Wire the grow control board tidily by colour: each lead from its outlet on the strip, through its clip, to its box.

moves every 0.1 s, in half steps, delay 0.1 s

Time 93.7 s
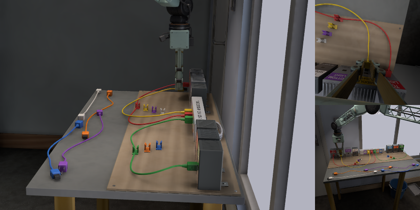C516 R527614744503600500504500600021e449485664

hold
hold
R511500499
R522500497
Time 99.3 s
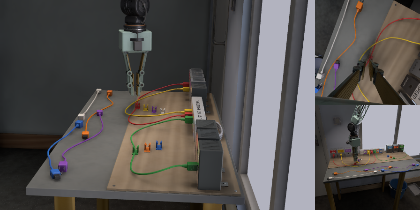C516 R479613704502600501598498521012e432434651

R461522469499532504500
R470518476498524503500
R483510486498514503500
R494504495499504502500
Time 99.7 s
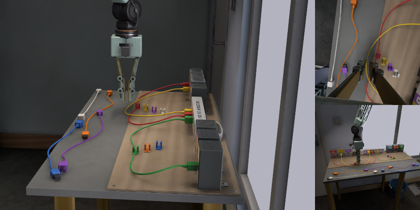C516 R472617698501600500600499500012e431432651

hold
hold
R500516497500498500500
R501530493500496500500
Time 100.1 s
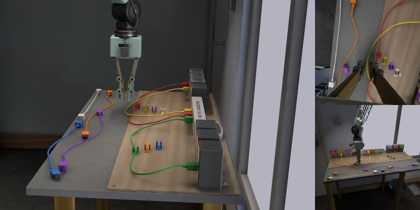C516 R472617697500600500600500500012e431432651

R501538493
R500532497
R500528500
R500528500
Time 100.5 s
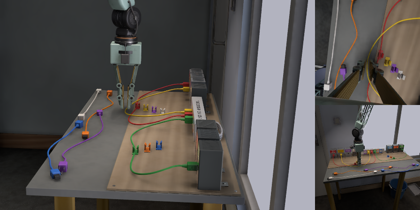C516 R472624696500600500600500501012e433436653

R500516500
hold
hold
R500500500500500500488
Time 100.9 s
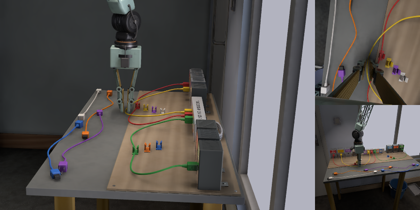C516 R472627696500600500600500501012e434439654

hold
hold
hold
hold
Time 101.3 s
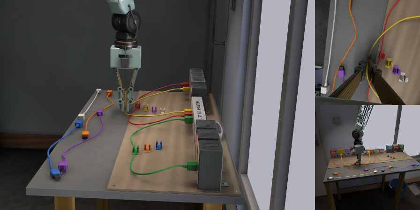C516 R472627697500600500600500501004e434439654

hold
hold
hold
R500480500
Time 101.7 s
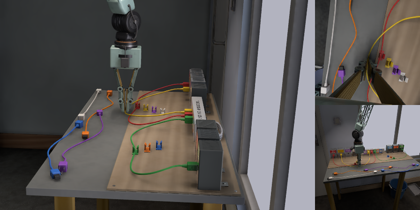C516 R472627697500600500600500501003e434439654

R500458500
R503438500
R510440497499504502500
R538454494499512502500
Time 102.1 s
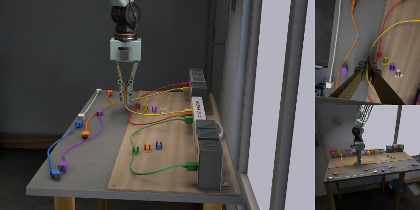C516 R472618697501600501600499501003e432434651

R566472488499520502500
R586496484499526502500
R585510486500526500500
R560528489501518498500
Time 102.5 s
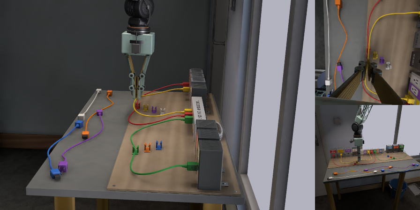C516 R486613694499600499599501486003e436432646

R528534494501508496500
R507526498
hold
hold
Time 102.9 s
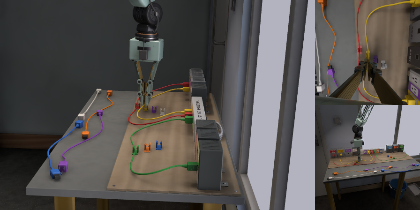C516 R491619693500600500598500480003e442438645

hold
hold
R502502501500496500500
R502504501500492500500
R502508501500490500500
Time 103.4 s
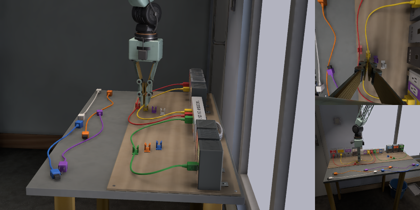C516 R491619693500600500598500481003e442438646

R500510500500490500500
R500516500
R500522500
R500526500
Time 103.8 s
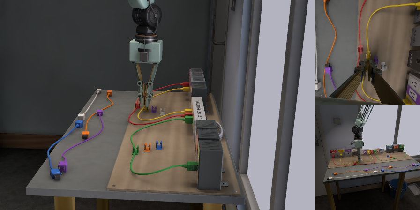C516 R491621693500600500599500487003e442440646

R500522500
R500512500
hold
hold
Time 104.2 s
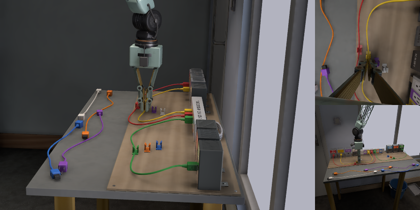C516 R492625693500600500599500487003e444443647

R498500499500500500512
R497500500
hold
hold
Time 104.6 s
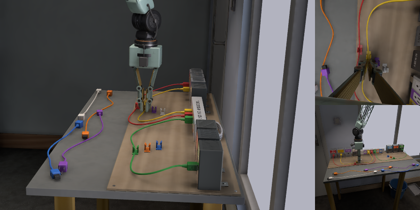C516 R491625693500600500599500487009e444443647

hold
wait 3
R500474497
R499446489500500500514
R491432463500498500500
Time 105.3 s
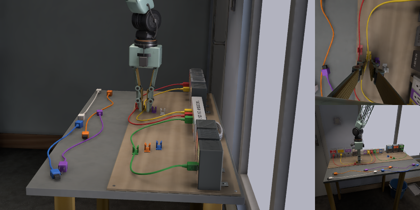C516 R491624693500600500599500487015e443442647

R487446433
R479470407499496502500
R479484391499496502500
R477494387499494502500
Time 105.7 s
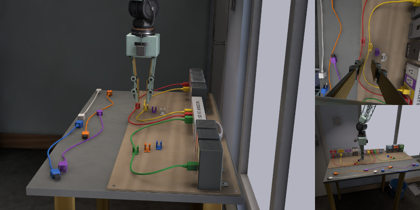C516 R489613681501600501599499489029e440429638

R475494386498494503500
R475492386498494503500
R477494387496496502500
R477494387496496502500
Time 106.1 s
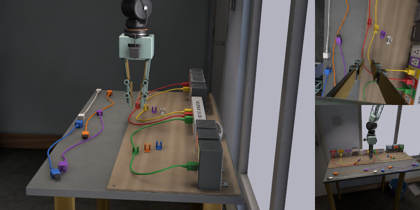C516 R484611658501600502600499493029e442420626

R476494389496494502500
R477494387496494502500
R475496386496496502500
R477494387496496502500
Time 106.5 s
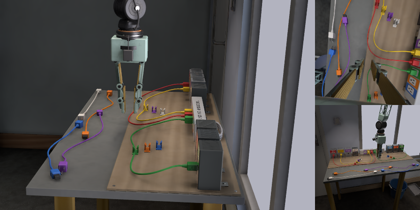C516 R479610635501600502600499497029e445414613

R477494387496494502500
R475494386
R475494386496496502500
R476494389498494503500
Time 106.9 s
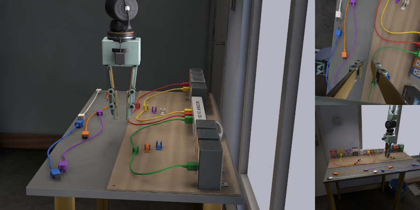C516 R473609611501600501600499500029e448409599

R477494390498494503500
R477496387496496502500
R476496389497496500500
R476496389499494502500
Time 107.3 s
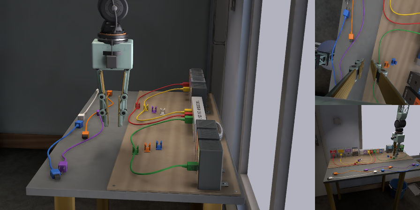C516 R469607588501600501600499504029e451406582

R478494389499494502500
R481502388500494503500
R485512394
R488520412498496503500
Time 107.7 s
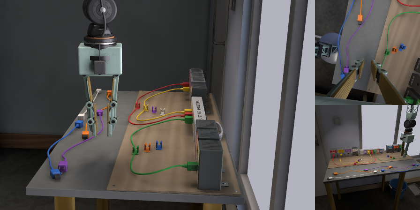C516 R462608565501600501600499508029e454405563

R494518434
R500512464
R501506488
hold
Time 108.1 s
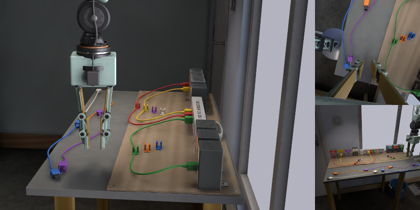C516 R460611551500600501600500510029e459408550

hold
hold
hold
B496500500
